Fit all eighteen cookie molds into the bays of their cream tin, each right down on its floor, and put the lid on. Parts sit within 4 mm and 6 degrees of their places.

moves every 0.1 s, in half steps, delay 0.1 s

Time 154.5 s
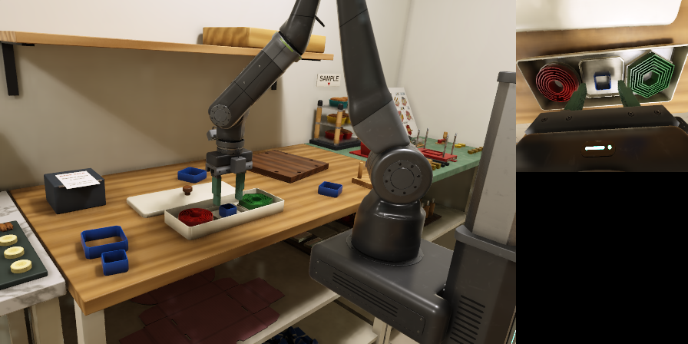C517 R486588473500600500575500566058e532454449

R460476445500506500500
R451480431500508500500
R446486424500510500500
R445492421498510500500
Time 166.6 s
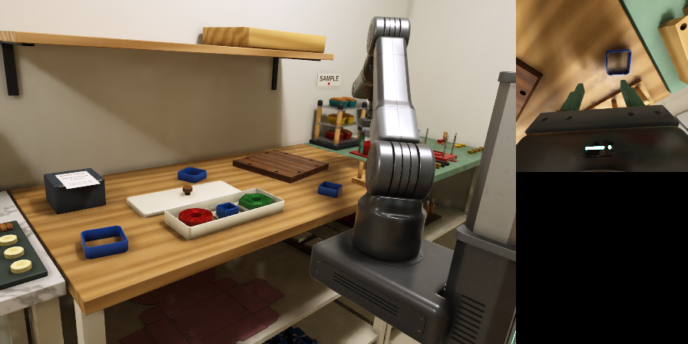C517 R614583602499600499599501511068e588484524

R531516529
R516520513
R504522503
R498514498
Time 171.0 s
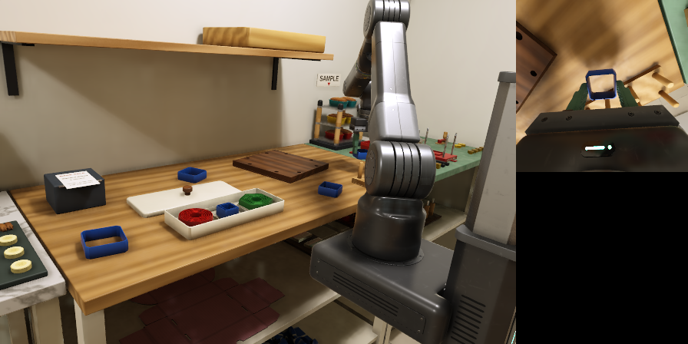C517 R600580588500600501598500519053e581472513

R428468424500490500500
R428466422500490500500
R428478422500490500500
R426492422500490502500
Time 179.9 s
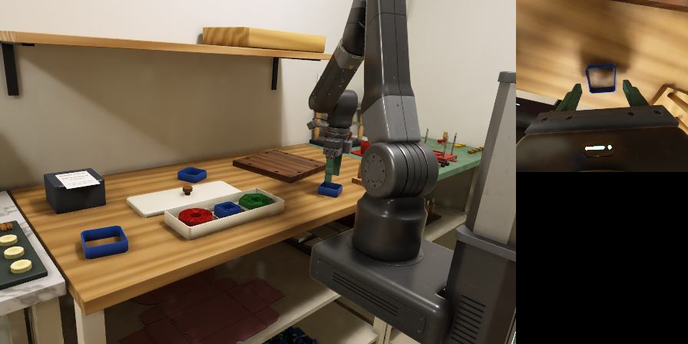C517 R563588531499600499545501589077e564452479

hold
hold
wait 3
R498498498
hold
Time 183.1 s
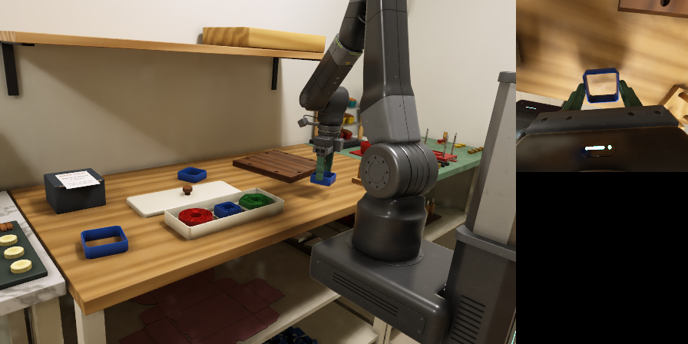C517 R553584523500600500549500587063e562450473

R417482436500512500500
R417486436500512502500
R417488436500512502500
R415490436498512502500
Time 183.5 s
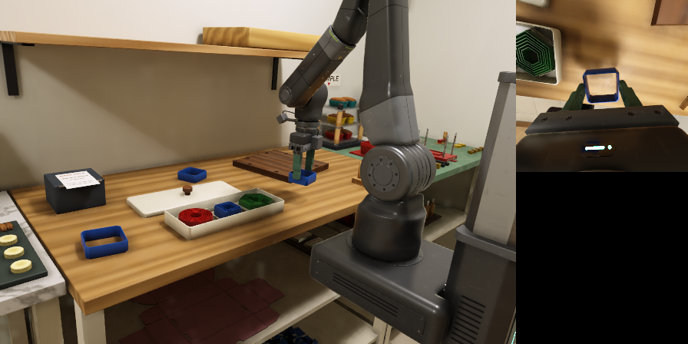C517 R535581510501600501557499582063e559447462

R415490436498512502500
R415490436500512502500
R415490436500512502500
R415492436498512502500
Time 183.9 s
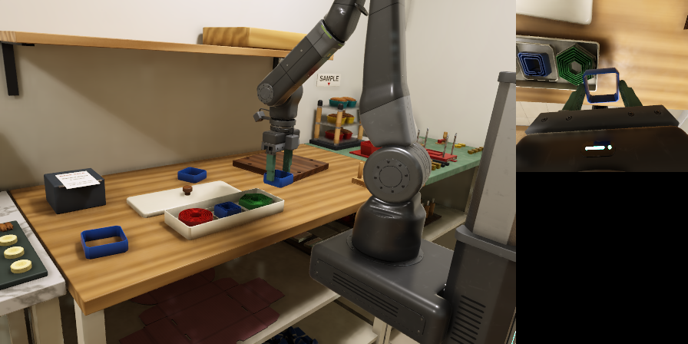C517 R517578496500600501564499577063e555447455

R415494438498512502500
R419498438500512502500
R422502441500512500500
R431506449498510500500
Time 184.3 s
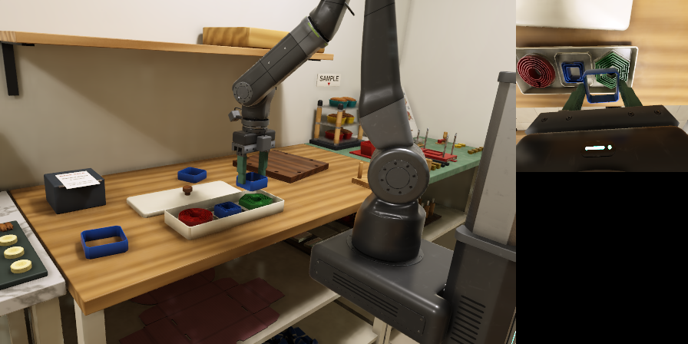C517 R499577483500600501571499571063e549448450

R443512458498508502500
R459514469500506502500
R473512480500504502500
R488518491
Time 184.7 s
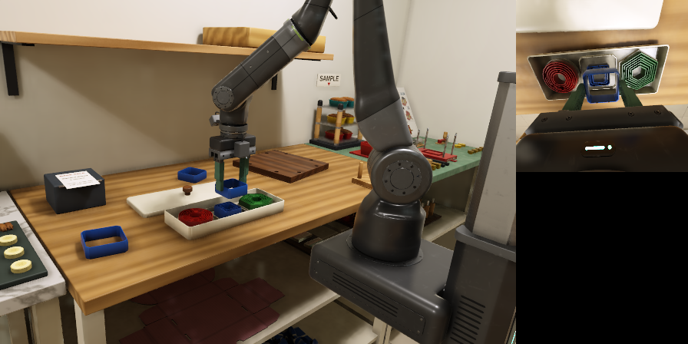C517 R487580475500600500575500567063e541450448

R496522497
R502520500
R502514500
R502508500
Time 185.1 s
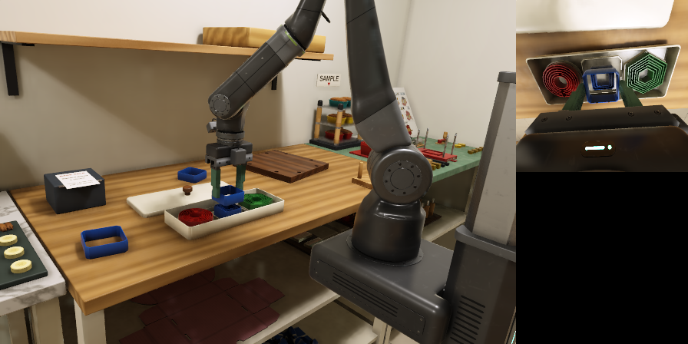C517 R486584474500600500575500566063e537452448

hold
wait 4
R504498501
hold
hold
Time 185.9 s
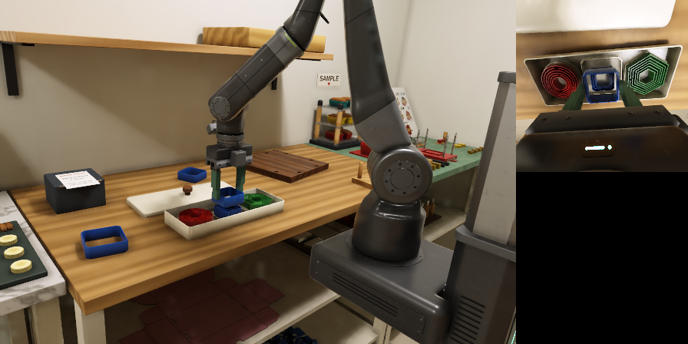C517 R486585474500600500575500566063e536452448

hold
R502506500
R502512500
R502518500
R502524500
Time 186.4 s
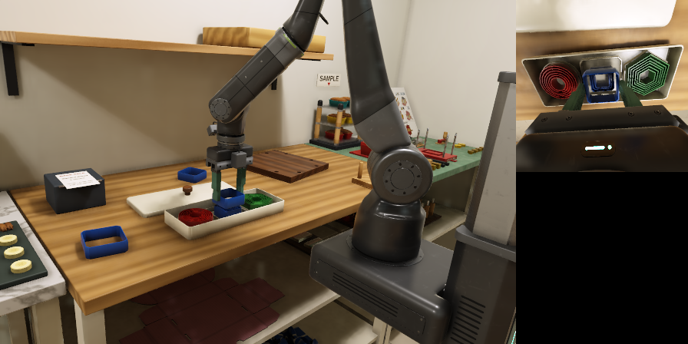C517 R487586474500600500575500566063e535453449

R502528500
R502530500500502500500
R502526498
R502520498
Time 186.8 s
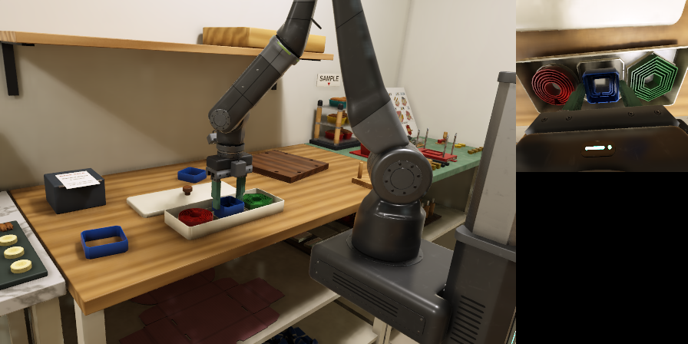C517 R487592474500600500575500566063e529455450

hold
R502502500
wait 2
R502500500500500500522
hold
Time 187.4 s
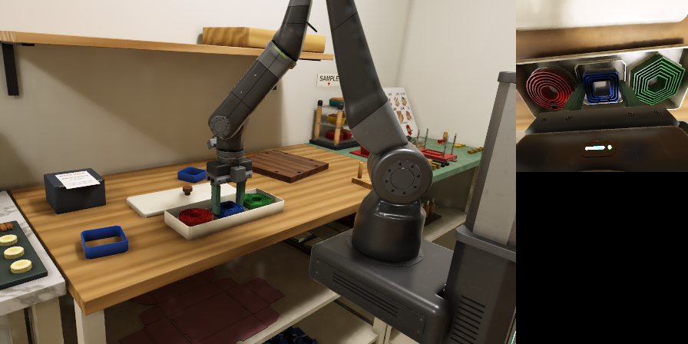C517 R487595474500600500575500566063e527457450

hold
hold
hold
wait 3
R502470500
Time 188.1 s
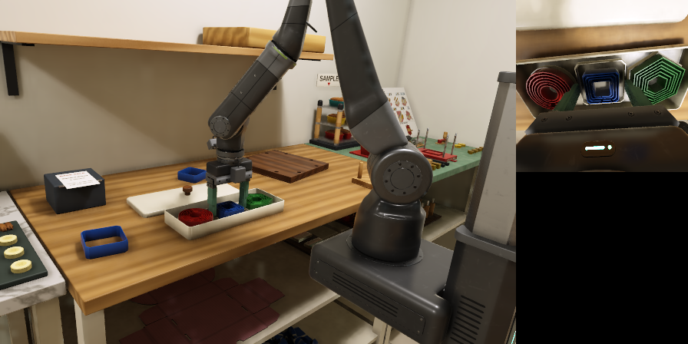C517 R487595474500600500575500566085e527457450

R499444504
R491446523500496500500
R478464547500492500500
R467476571500488500500
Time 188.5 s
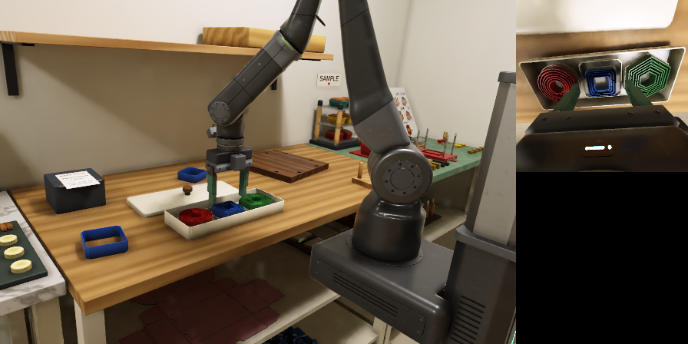C517 R486587476500600500575500567085e533453450

R460480586500486500500
R454486595500484500500
R454490597500484500500
R454494597502484500500
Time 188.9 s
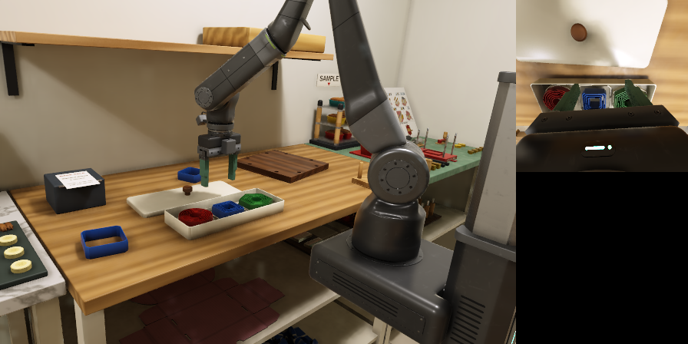C517 R477582494500600500567500574085e530456458

R454496597502484500500
R454498597502484500500
R453498599500484500500
R454500597500482500500
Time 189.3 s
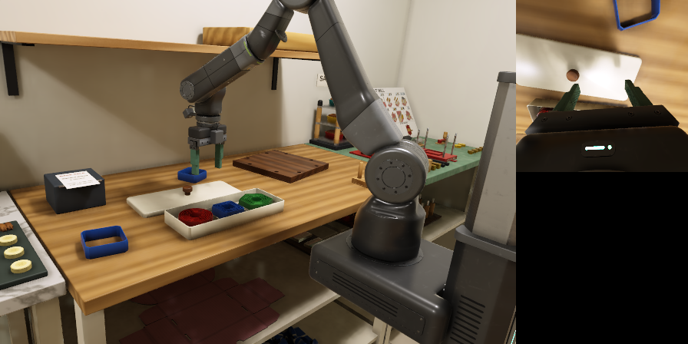C517 R467582515500600500558500582085e521464469

R454504595502484502500
R458510587502486502500
R463516578502486500500
R471518561502490500500
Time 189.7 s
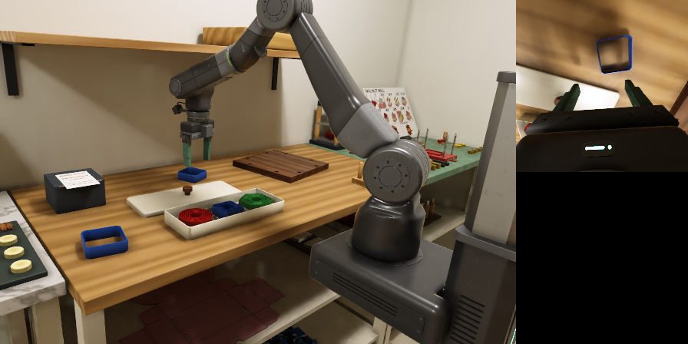C517 R457583536500600500548500588085e513475481

R481518541500494500500
R492520521
R499522506502498502500
R500514498
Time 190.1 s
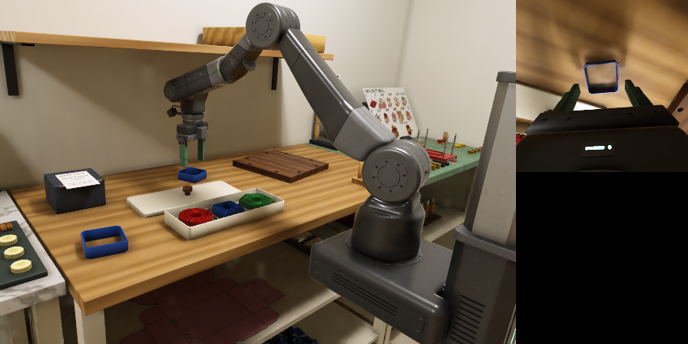C517 R452587546501600499543500590085e508483488

hold
hold
hold
R502516498500500500503
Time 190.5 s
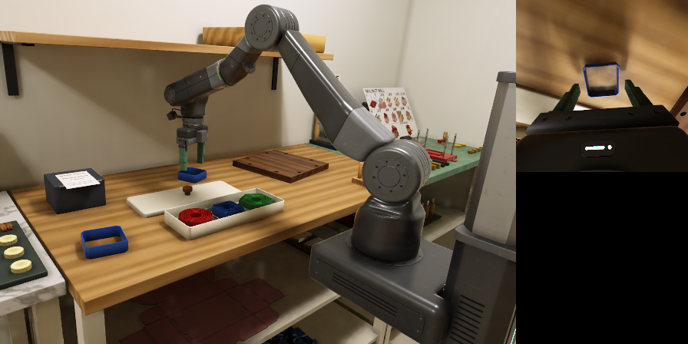C517 R452589546500600500542500591085e508484488

R502532498
R502532498
R502520498
R502508498
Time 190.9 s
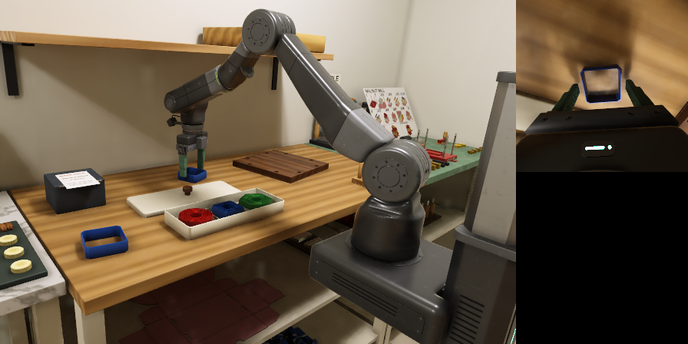C517 R452595546500600500542500591088e506486489

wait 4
R502498500500500500481
hold
hold
hold
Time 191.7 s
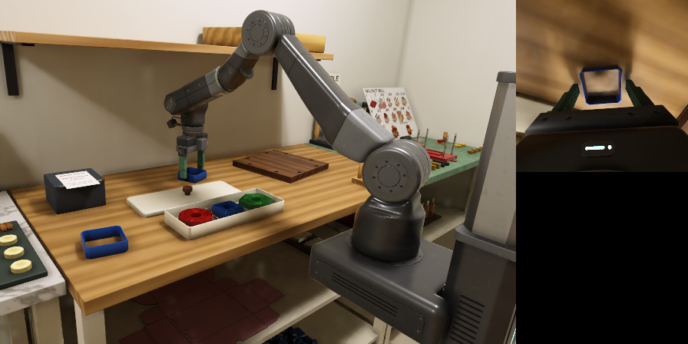C517 R452596546500600500542500591087e506487489

hold
hold
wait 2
R502474498
R503450495
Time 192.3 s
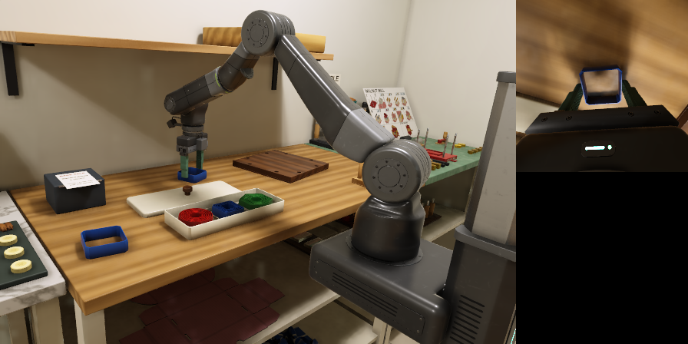C517 R452596546500600500542500591072e506487489

R513448478500504500500
R523462458500508500500
R531468437500510500500
R538470424500512500500
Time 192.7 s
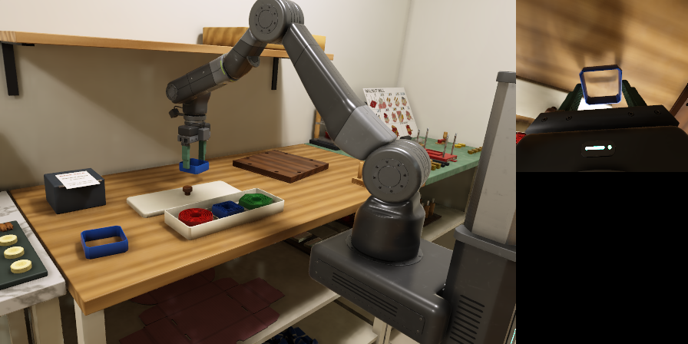C517 R455586539500600500546500589072e510479485

R544474415500514500500
R547480412498514500500
R547484410498514500500
R547486412500516500500
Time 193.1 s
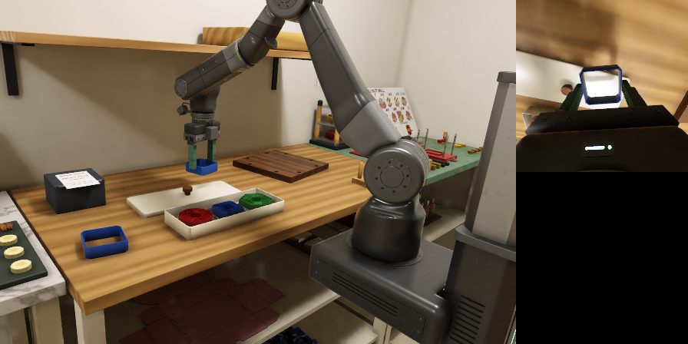C517 R464581521500600500554500584072e518467473

R547486412500516500500
R545488409498514500500
R545490409498514500500
R547490410500514500500
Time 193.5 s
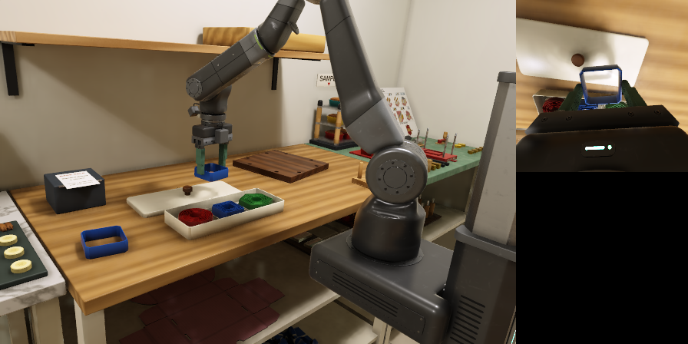C517 R473579501500600500564500577072e528458462

R546494414500514500500
R544498417498514500500
R537504428498512500500
R531508441498510500500
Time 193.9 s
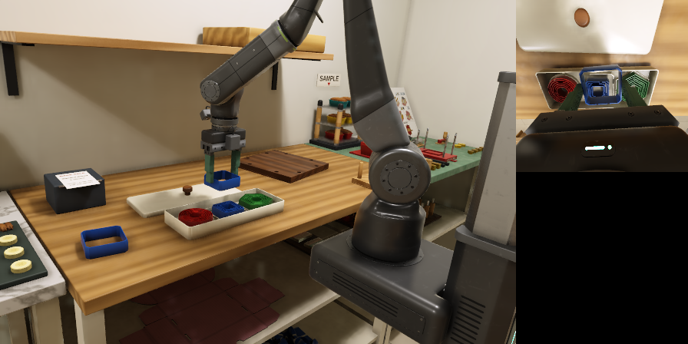C517 R482578483500600500572500570072e537452452

R523512456500508500500
R516512471
R509518486498502500500
R503522496
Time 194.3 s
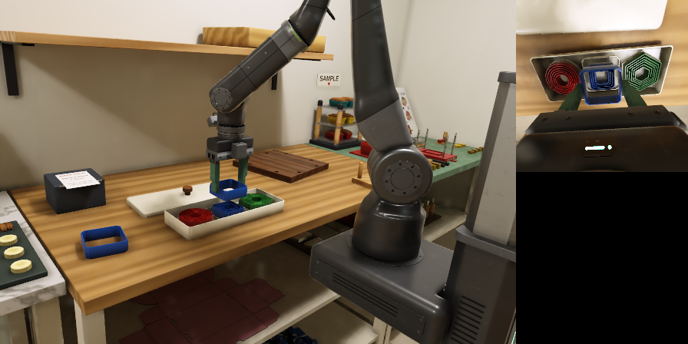C517 R487581474500600501575500566072e540451448

R502522500500500500500
R502514500
R502506500
hold
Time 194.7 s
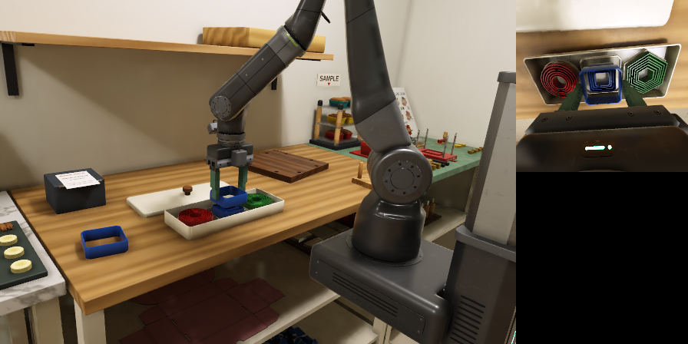C517 R487585474500600500575500566072e536452448

hold
hold
R502504500
R502512500
R502520500
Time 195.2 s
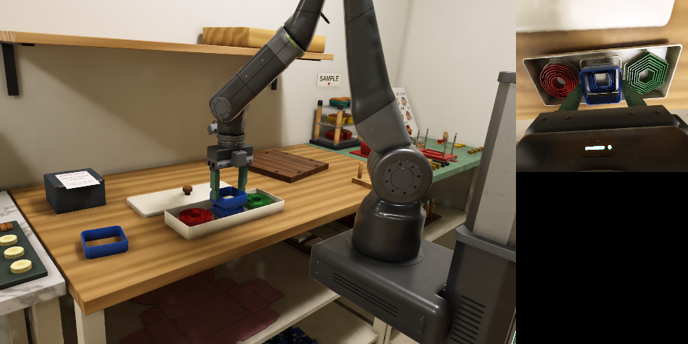C517 R487586474500600500575500566072e536452448

R502524500
R500528500
R500530500
R500526500
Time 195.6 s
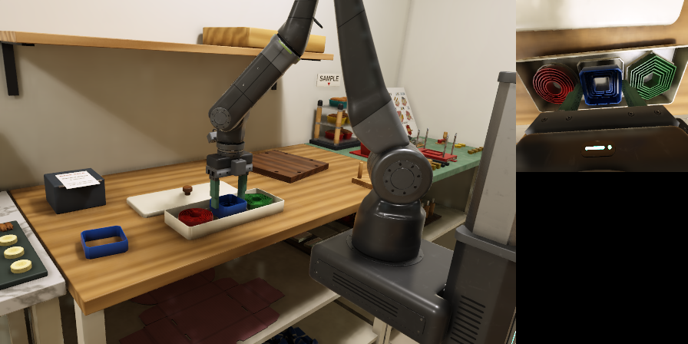C517 R486592474500600500575500566072e531455449

R502518500
R502508500
hold
hold
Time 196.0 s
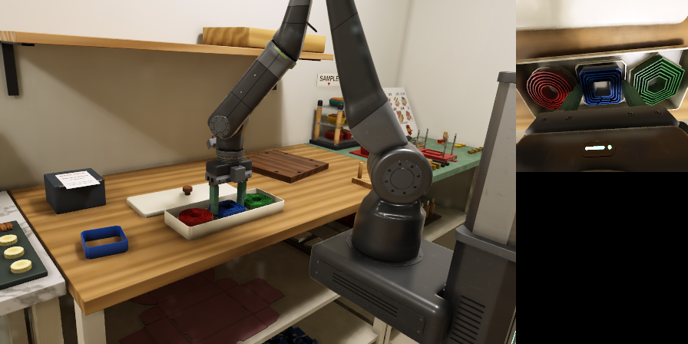C517 R486595474500600500575500566072e527457450

R502500498500500500512
hold
hold
R502500500
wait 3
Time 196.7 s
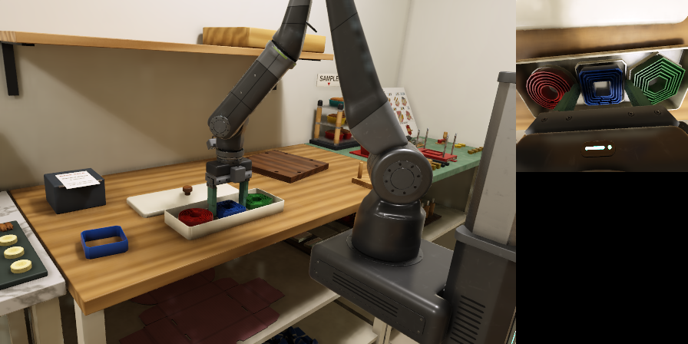C517 R486595474500600500575500566084e527457450

hold
R502468500
R502442500
R504454499
R502484500
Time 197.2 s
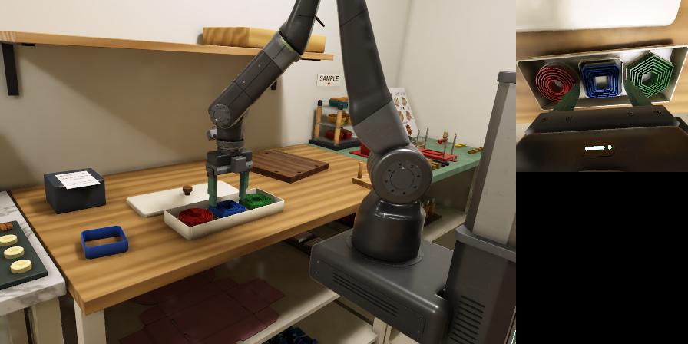C517 R487588474500600500575500566084e532454449

hold
hold
R481488484500502500512
R460478467500504500500
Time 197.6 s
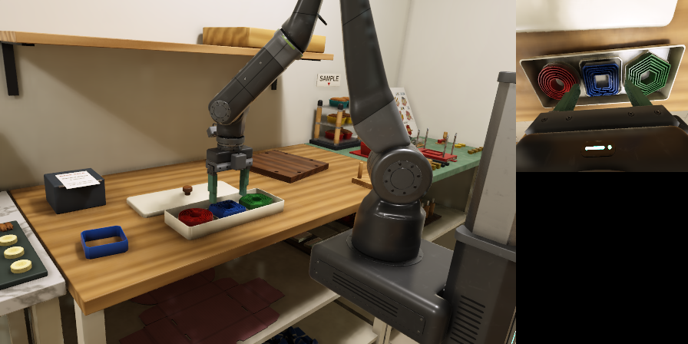C517 R486587474500600500575500566084e534453449

R443476451500506500500
R430480443500506500500
R423486437500506500500
R419492436500508502500
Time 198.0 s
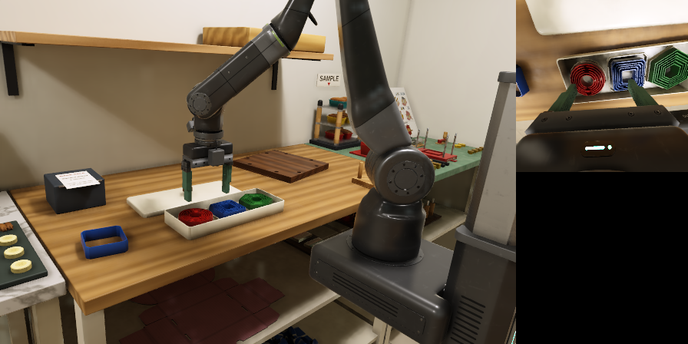C517 R472582463500600500578499563096e531454444

R419496436500508502500
R419498436498508500500
R419498436498508500500
R419500436500508502500
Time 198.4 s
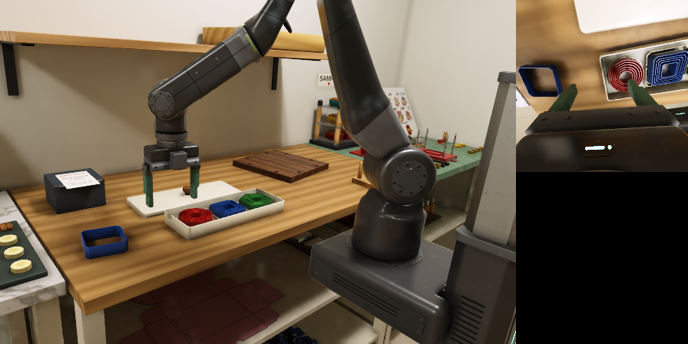C517 R454581449501600500582499558096e522459438

R422502435500506502500
R422504435500506502500
R426510442500506502500
R435516450500506500500
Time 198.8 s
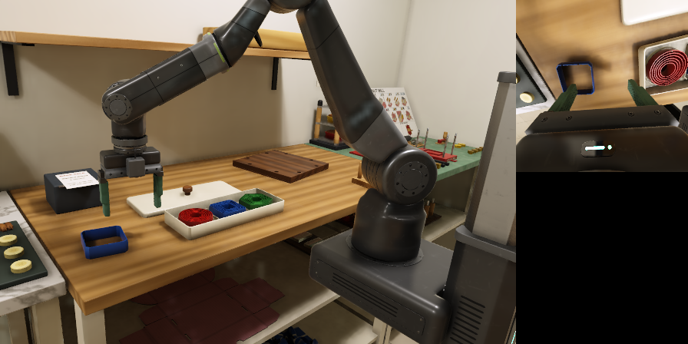C517 R436582435500600501584499554096e511467431

R451518461498506500500
R467518473
R486520487
R497522495500500502500
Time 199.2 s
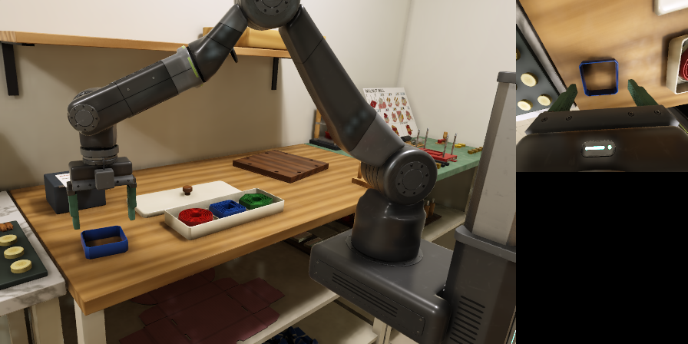C517 R426587428501600500586499551096e503475426

R502514498
hold
R502498500
hold
R502502500
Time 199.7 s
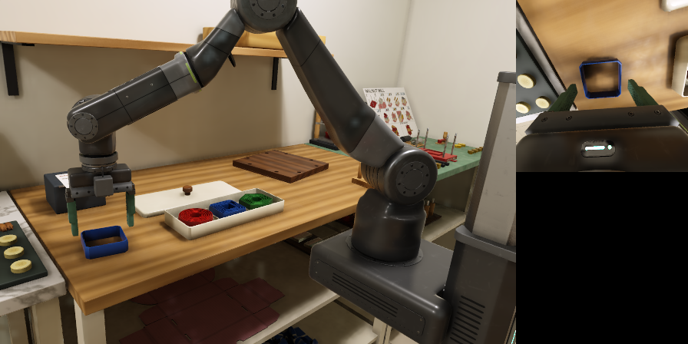C517 R426589427500600500586500551096e501477426

R502516500
R502530500
R502530502
R502520502
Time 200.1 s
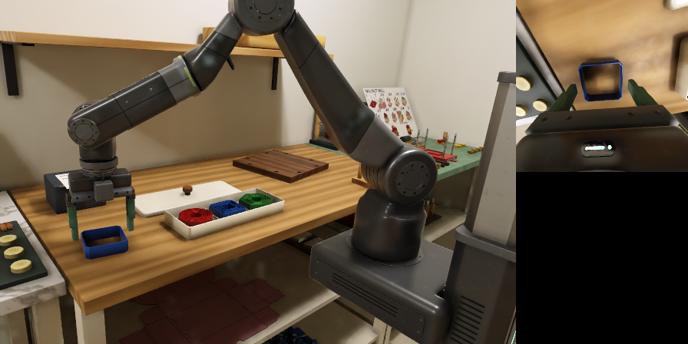C517 R426593427500600500586500551096e500478425

R502508500
hold
hold
hold
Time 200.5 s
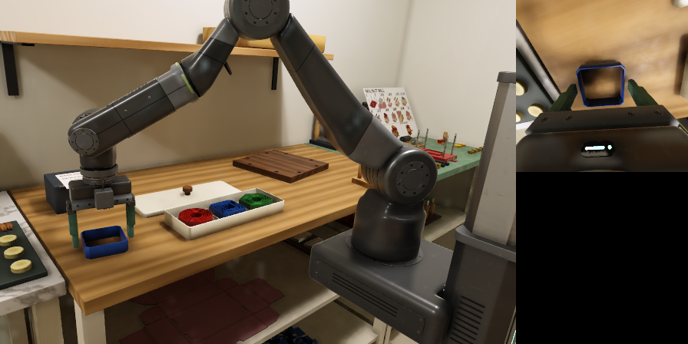C517 R425596428500600500586500551096e498480425

R502498500500500500482
hold
hold
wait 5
R502472500
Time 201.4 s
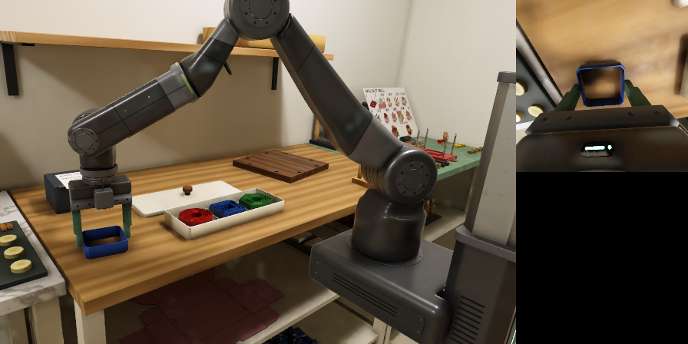C517 R425596428500600500586500551081e498480425

R506450501500502500500
R516450511500510500500
R530466523500518500500
R543472531500526500500
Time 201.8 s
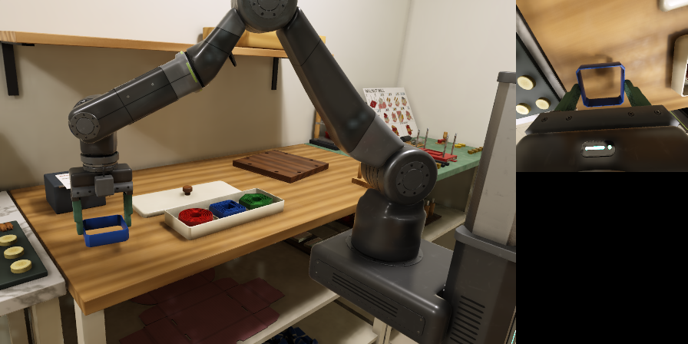C517 R427589429500600500588500548081e502476426

R550474537500530500500
R553478541500534500500
R555482542500536500500
R555486542502534500500
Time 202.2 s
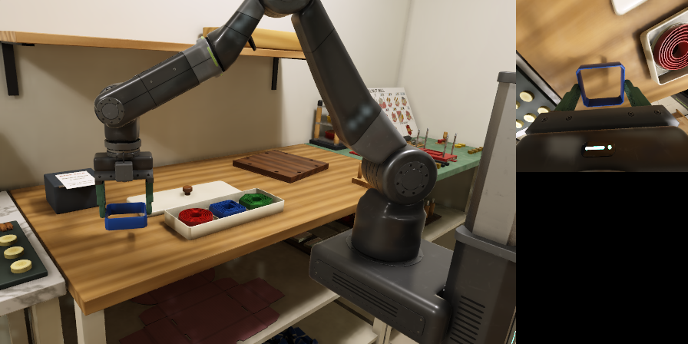C517 R437583436500600500596500528081e510468431

R555486542502534500500
R555488540500534500500
R557490542500534500500
R555490542500534500500
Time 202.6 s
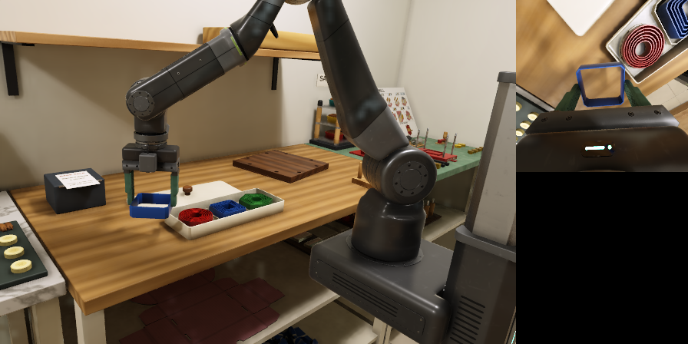C517 R448581445500600500600500502081e518461435

R555490542500536498500
R555490542500536500500
R555492542500534500500
R555492540500534500500
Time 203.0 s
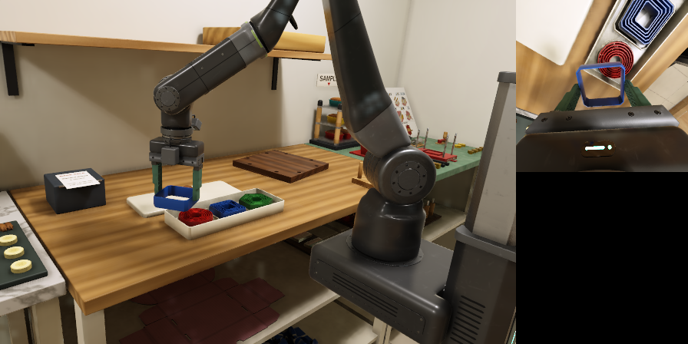C517 R460579454500600500597500475081e526457439

R555494542500534500500
R555494542500534500500
R555496542500534498500
R553500540500534498500
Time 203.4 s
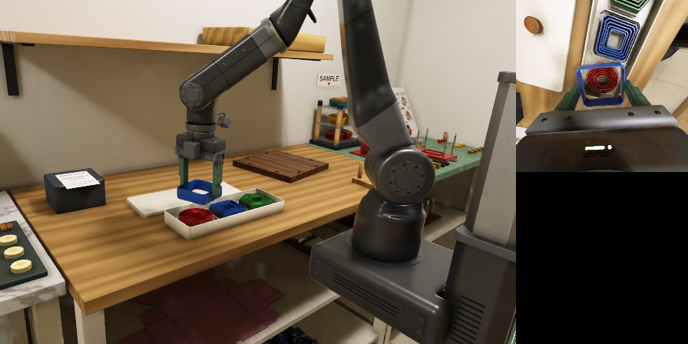C517 R472578463499600500587500451081e534453443

R551504539502532500500
R544506534502528500500
R537508528500524500500
R529510520500518500500
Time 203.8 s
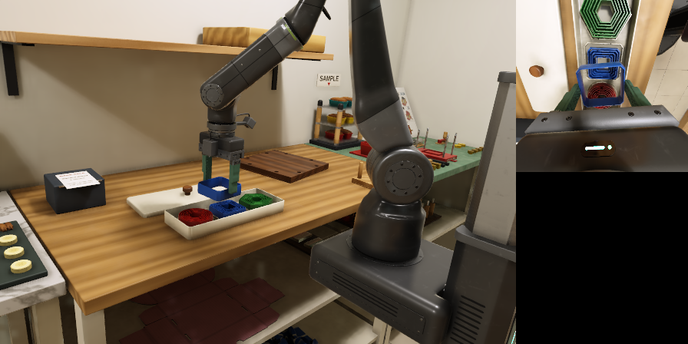C517 R482579471500600500573500432081e539451446

R520510514500512500500
R511514508
R505522503
R502522500
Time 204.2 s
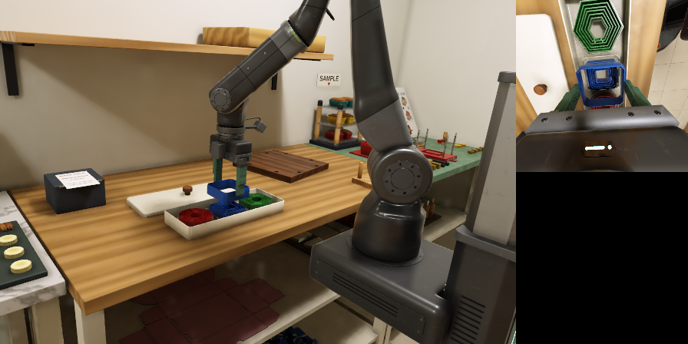C517 R486581474500600500566500425081e539451448

R500514498
R502506498
hold
hold
